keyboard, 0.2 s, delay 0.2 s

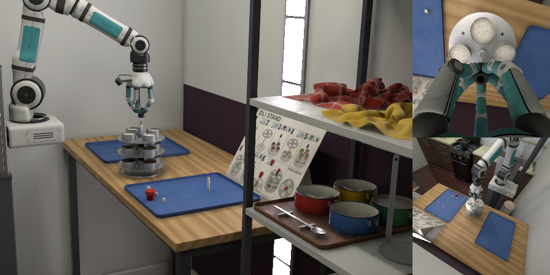R -248 447 2241, 1 100 0, 25 0 97, 18, tips 0 -16 146, 15 -5 146, 10 14 146, -11 15 146, -17 -5 146. Base. Camera 707, 0 24 97, 100 -2 0

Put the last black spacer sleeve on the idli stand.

> x14
